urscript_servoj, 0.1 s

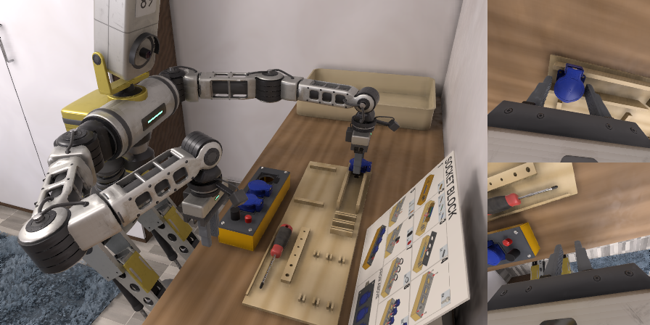R joints 90 62 -76 121 -83 102 64, 365 -242 131, 0 0 -100, -7 -100 0, 24. L joints 89 19 -90 27 -90 89 -173, 626 275 54, 0 0 -100, -3 -100 0, 63. Torso joints 319. Base. Camera 675 -836 707, -31 80 -51, 94 34 -4
servoj([1.5663, 1.0807, -1.3205, 2.1131, -1.4417, 1.7828, 1.1117]) # right
rq_move(200) # right
servoj([1.5539, 0.3247, -1.5715, 0.4763, -1.5769, 1.5526, -3.0167]) # left
rq_move(110) # left
set_torso([0.319])
set_base([0.000, 0.000, 0.0000])

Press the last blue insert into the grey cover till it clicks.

servoj([1.5539, 0.3242, -1.5714, 0.4753, -1.5769, 1.5527, -3.0172]) # left
rq_move(202) # left
set_base([0.000, 0.000, -0.0003])
